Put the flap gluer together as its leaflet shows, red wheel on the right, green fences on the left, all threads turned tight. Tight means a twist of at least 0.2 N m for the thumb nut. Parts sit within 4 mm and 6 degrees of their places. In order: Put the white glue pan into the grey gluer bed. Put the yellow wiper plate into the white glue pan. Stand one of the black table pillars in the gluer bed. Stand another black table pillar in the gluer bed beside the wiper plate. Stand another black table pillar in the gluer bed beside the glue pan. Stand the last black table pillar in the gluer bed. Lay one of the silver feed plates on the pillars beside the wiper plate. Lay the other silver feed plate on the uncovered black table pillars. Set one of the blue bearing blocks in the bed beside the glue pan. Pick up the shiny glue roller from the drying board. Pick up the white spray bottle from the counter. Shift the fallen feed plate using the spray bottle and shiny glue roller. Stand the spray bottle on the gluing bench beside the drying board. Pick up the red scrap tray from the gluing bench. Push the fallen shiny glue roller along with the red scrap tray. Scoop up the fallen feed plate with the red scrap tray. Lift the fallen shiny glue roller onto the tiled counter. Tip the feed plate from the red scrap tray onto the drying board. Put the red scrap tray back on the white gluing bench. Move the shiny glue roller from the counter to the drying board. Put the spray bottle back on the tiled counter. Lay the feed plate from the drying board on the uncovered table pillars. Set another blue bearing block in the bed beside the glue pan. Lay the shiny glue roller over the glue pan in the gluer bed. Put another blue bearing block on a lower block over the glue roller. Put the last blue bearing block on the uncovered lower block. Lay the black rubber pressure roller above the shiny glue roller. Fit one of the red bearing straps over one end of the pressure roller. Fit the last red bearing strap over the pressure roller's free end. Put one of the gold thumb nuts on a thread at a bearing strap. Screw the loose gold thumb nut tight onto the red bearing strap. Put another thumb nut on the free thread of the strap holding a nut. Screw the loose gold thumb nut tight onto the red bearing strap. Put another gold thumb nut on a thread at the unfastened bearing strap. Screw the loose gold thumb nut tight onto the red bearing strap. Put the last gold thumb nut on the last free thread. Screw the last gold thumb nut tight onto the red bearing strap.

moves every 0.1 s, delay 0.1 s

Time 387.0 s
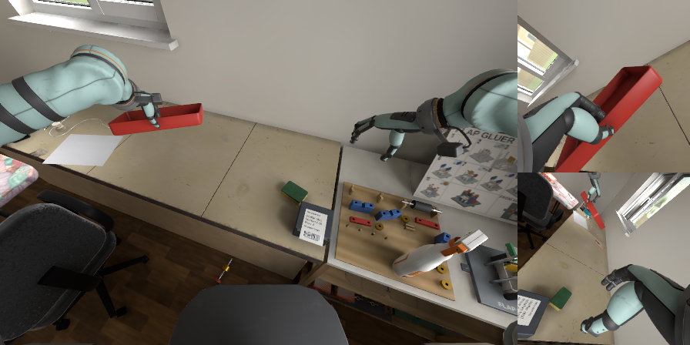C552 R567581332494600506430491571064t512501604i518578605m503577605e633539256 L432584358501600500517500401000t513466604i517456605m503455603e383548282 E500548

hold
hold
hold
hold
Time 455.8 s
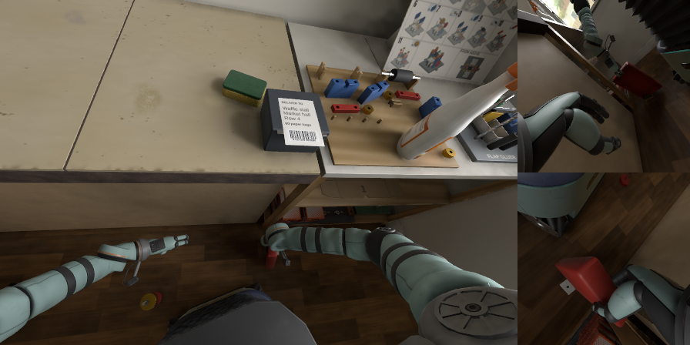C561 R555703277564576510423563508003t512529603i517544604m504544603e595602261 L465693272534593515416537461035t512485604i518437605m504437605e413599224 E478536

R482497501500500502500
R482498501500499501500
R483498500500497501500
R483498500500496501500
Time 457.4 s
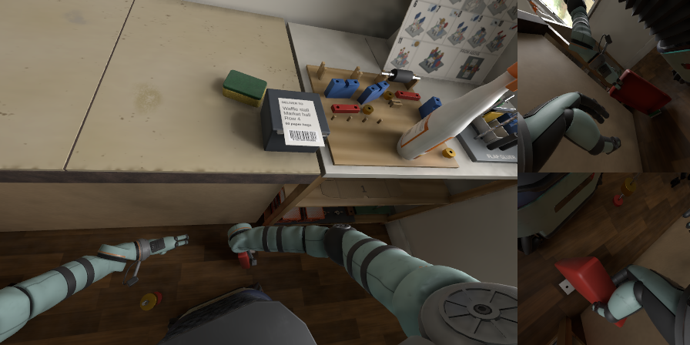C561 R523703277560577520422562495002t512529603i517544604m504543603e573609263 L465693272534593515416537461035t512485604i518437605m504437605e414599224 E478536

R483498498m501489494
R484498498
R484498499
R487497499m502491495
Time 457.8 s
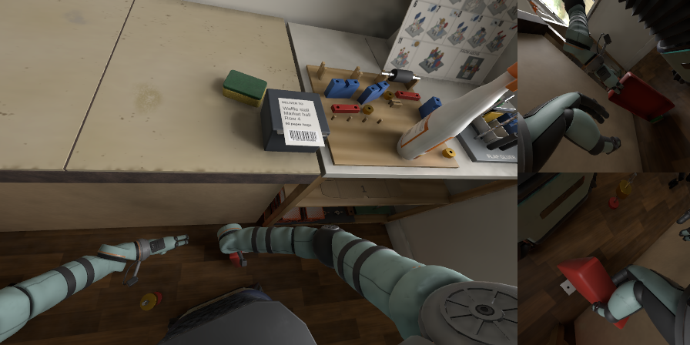C561 R516703277560577520422562495002t512529603i517544604m502543602e566610263 L465693272534593515416537461035t512485604i518437605m504437605e414599224 E478536

R492497499
R496498499
Rm499487491
Rm498486491
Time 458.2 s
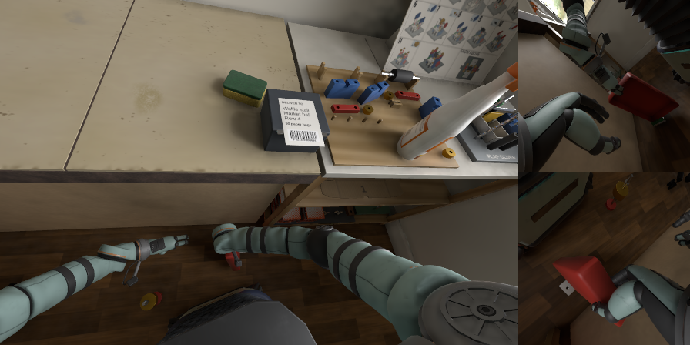C561 R513703277560577520422562495003t512528603i517544604m507544603e562610262 L465693272534593515416537461035t512485604i518437605m504437605e414599224 E478536

hold
Rt504528487m500489494
hold
Rm501490495
hold
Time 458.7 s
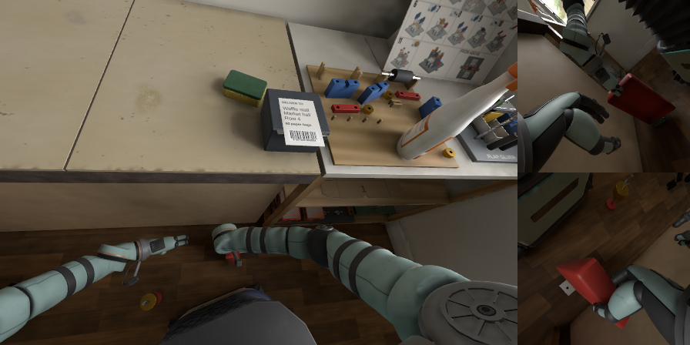C561 R513703277560577520422562495002t511528603i517544604m504543602e562610262 L465693272534593515416537461035t512485604i518437605m504437605e414599224 E478536

Rm501491495
Rm502494497
hold
hold
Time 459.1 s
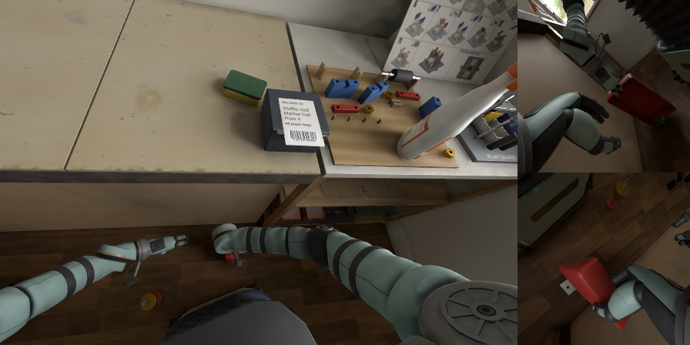C561 R513703277560577520422562495002t512528603i517544604m502543602e562610262 L465693272534593515416537461035t512485604i518437605m504437605e414599224 E478536

hold
Rm502492496
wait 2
R502494501
R504489503499501500500
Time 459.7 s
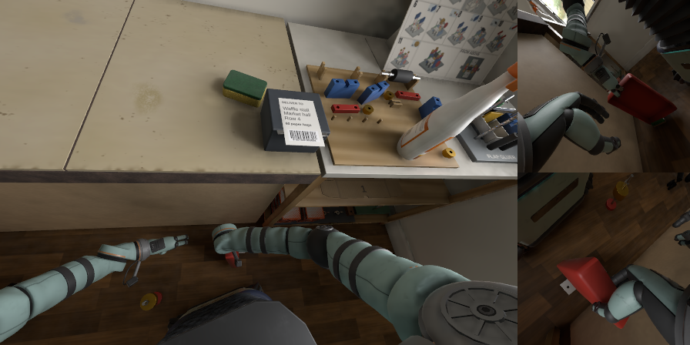C561 R513703277560577520422562495003t512528603i517544604m502543602e562610262 L465693272534593515416537461035t512485604i518437605m504437605e414599224 E478536

R505485503498501501500
R507483504498501501500
R509484504498504500500
R509487504497509500500
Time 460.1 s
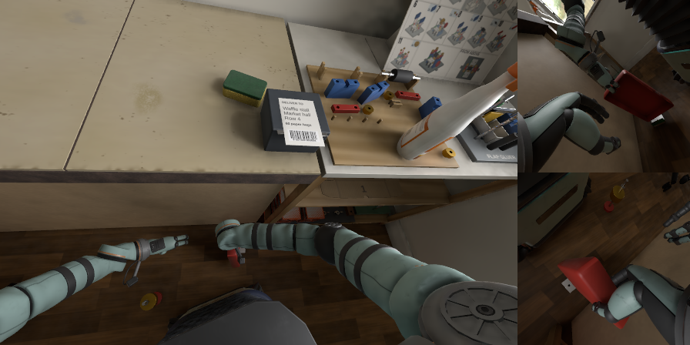C561 R515698278560578518421561495003t512528603i517544604m502543602e568609264 L465693272534593515416537461035t512485604i518437605m504437605e414599224 E478536

R511492502497516500500
R513497501497521499500
R514499501497523499500e507500499
R514499501498523499500
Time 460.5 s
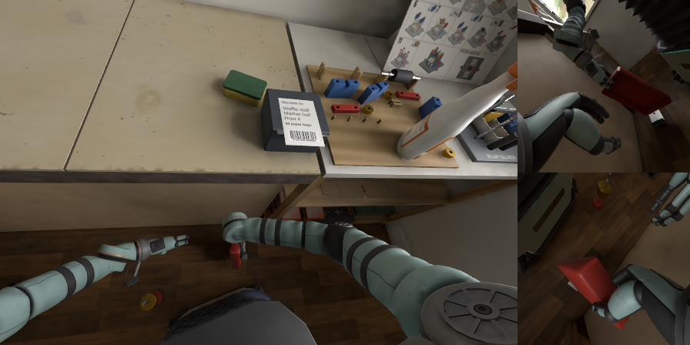C561 R520695279562579500422561510003t512528603i517544604m502543602e573608264 L465693272534593515416537461035t512485604i518437605m504437605e414599224 E478536

R515500500497523499500
R515500501497523500500
R514500501498523500500
R514500500498523500500
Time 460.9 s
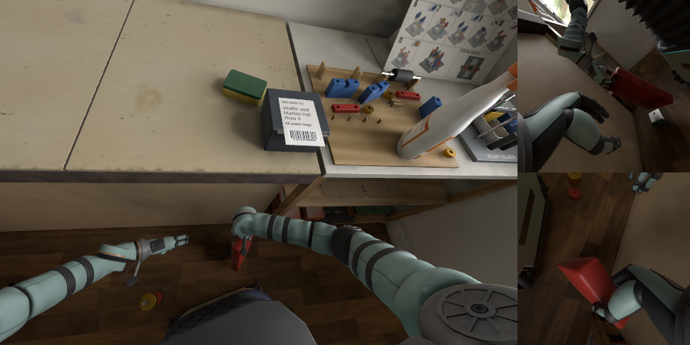C561 R526695278558578475430563534003t512528603i517544604m502543602e577608262 L465693272534593515416537461035t512485604i518437605m504437605e413599224 E478536

R513501499498523500500
R511501498498522499500
R508503497498522498500
R506504497499522498500
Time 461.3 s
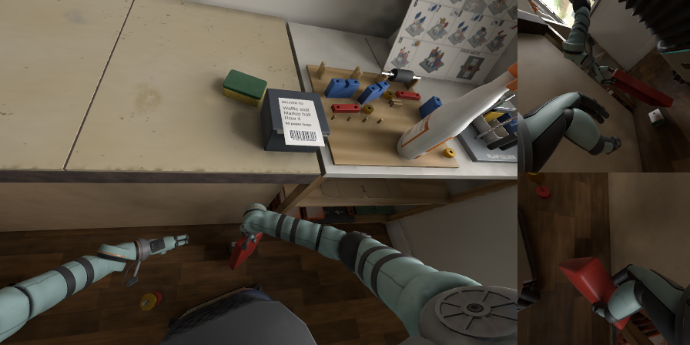C561 R531696277545576454447565554003t512528603i517544604m502543602e581609259 L465693272534593515416537461035t512485604i518437605m504437605e413599224 E478536

R504504496499521497500
R503504496499521497500
R502505495498521497500
R502506495498520497500
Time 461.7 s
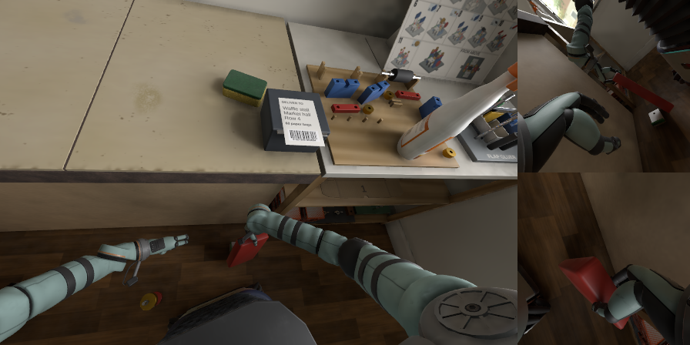C561 R533699275530573439470568567003t512528603i517544604m502543602e581610255 L465693272534593515416537461035t512485604i518437605m504437605e413599224 E478536

R499506497499517496500
R496507498499513495500
R492507500500507495500
R489506502501501495500
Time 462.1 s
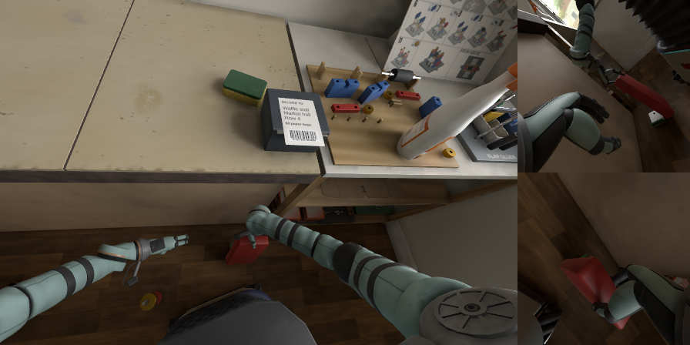C561 R532702274517570431493571570003t512528603i517544604m502543602e577612253 L465693272534593515416537461035t512485604i518437605m504437605e413599224 E478536

R490504503501498495500t502527488i500489495
R492503502500499496500
hold
R499498500i498493497
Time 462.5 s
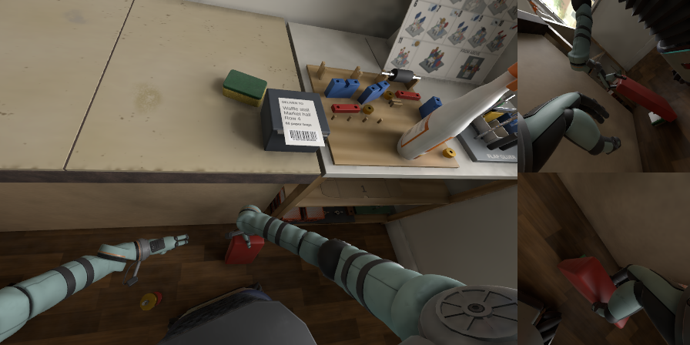C561 R528706275522569431499571570002t512528603i519543604m502543602e568612255 L465693272534593515416537461035t512485604i518437605m504437605e413599224 E478536

hold
R500498500
Ri498491496m502491495
hold
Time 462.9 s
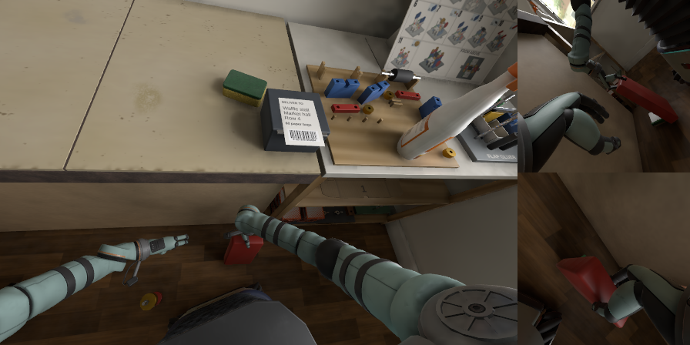C561 R528706275522569431499571570002t512529603i518544604m502543602e567612255 L465693272534593515416537461035t512485604i518437605m504437605e413599224 E478536

R500498500
R499499502501499499500i499489496
R497499505502498498500
R496498508504499498500
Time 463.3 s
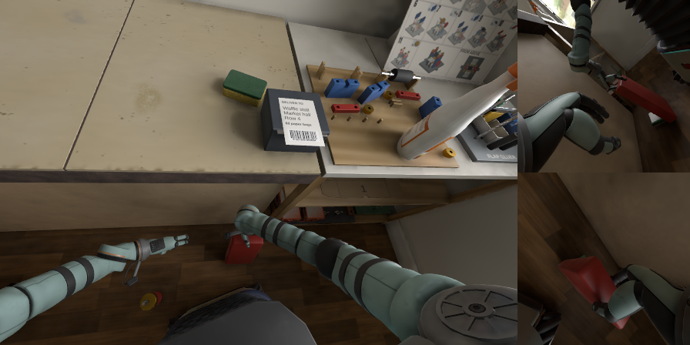C561 R527706275523569432499571571002t512529603i518544604m501543602e567612256 L465693272534593515416537461035t512485604i518437605m504437605e413599224 E478536

R497498509506500499500
R499497511507500500500
R499496512508500500500
R499497511509499501500
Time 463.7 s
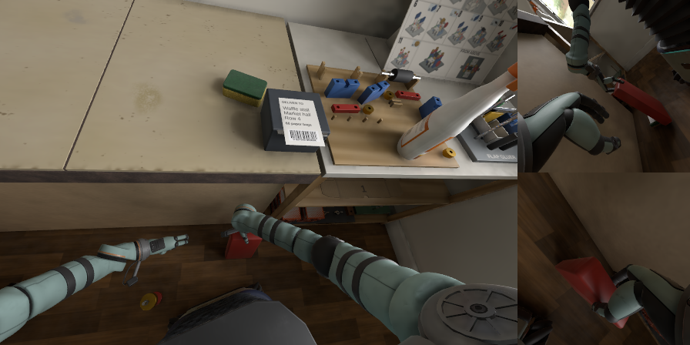C561 R526706280525574437500565576002t512529603i518544604m501543602e565612257 L465693272534593515416537461035t512485604i518437605m504437605e413599224 E478536

R499498510509500501500
R500498509509500501500e503499503
R500498508509500501500
R500498507508500501500
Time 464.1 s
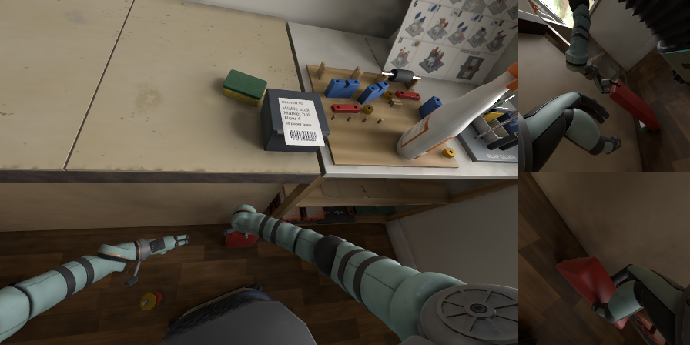C561 R526706285525581447499555584002t512529603i518544604m501543602e567612257 L465693272534593515416537461035t512485604i518437605m504437605e413599224 E478536

R499498505507500501500
hold
R500498500
hold
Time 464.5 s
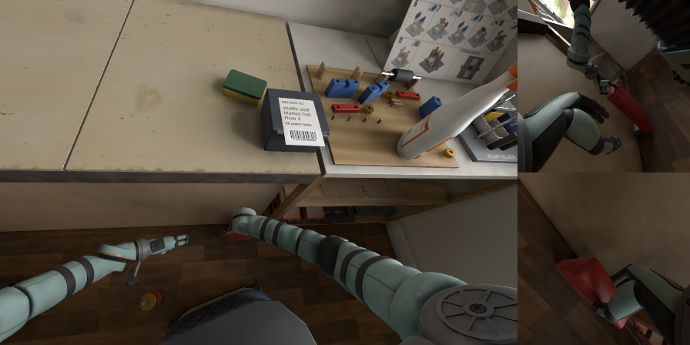C561 R526706287524586455499547588002t512528603i518544604m502543602e568612257 L465693272534593515416537461035t512485604i518437605m504437605e413599224 E478536

hold
R502497499501502501500
R504497498501504502500
R505498496501506503500
R504498496501506503500m503490495
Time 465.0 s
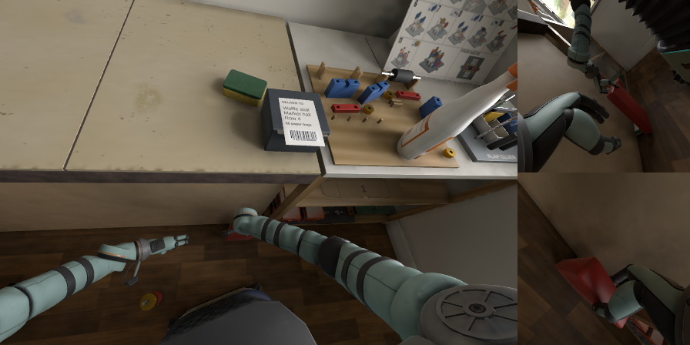C561 R526706287522586454501547588002t511528603i518544604m501543602e569612256 L465693272534593515416537461035t512485604i518437605m504437605e413599224 E478536

R504498497502506503500
R503498498503505502500
R502498499505503501500
R501498499506502501500
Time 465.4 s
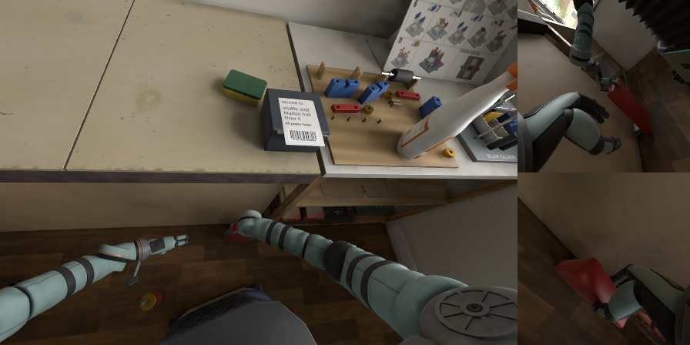C561 R528706286515588455506545589002t511528603i518544604m501543602e573612254 L465693272534593515416537461035t512485604i518437605m504437605e413599224 E478536

hold
hold
R499498500502500500500
hold
